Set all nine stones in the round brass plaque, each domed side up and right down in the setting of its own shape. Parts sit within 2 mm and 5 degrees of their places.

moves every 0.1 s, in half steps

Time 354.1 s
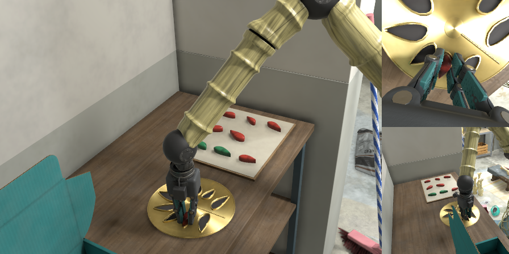C532 R488715478502600502597499476017e570576507

hold
hold
hold
R500500498500500500510
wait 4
R500496500
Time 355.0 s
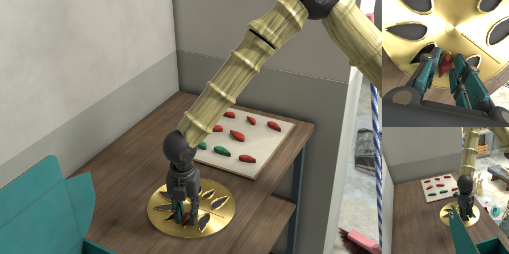C532 R488715478502600502597499476028e570576507

R500492500
R502480500
R502464500
R502452502500502502500
R504450508500504500500
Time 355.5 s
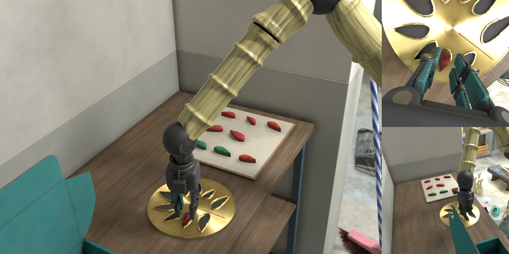C532 R488708478501600502597500476028e574572508

R513460526500514500500
R524474549500528500500
R539488575500544500500
R547494596500556500500
R554498610500562500500
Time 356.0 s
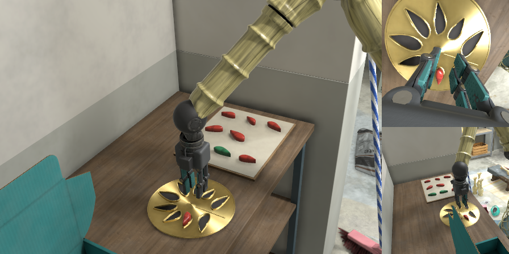C532 R496701494501600502585500447028e584565512

R558500616500564500500
R560500618500566500500
R560498618500568500500
R558498616500568500500
R558500618502568500500
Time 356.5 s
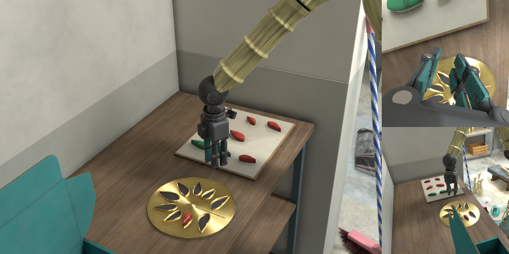C532 R512701526501600499537499407028e597560518

R558500616502566500500
R558498618502566500500
R558498618502566500500
R558500618502568498500
R556500616502566498500
